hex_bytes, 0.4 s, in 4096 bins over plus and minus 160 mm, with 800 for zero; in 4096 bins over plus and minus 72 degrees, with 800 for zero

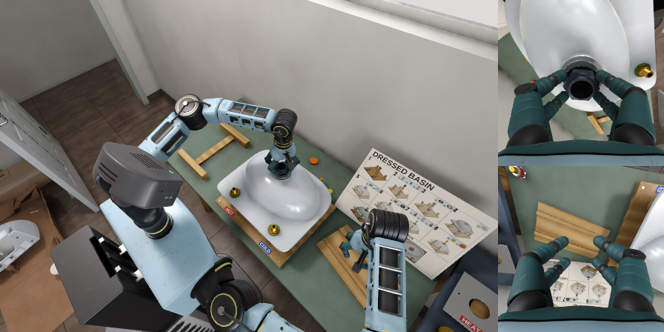R 265 762 212, 0 100 0, -78 0 63, 33, tips 18 -25 131, 19 25 131, -19 24 131, -19 -25 131. L 66 752 532, 0 100 0, -96 0 -27, 38, tips 19 27 130, 19 -27 131, -19 -27 131, -19 27 131. Base. Camera 1013, -6 81 58, 100 7 0

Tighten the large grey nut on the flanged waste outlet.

800800800800800800B298008008008008008008008008008008008007F58058067FF7FC28A93280081180C8008008008008008008008097FF800800800
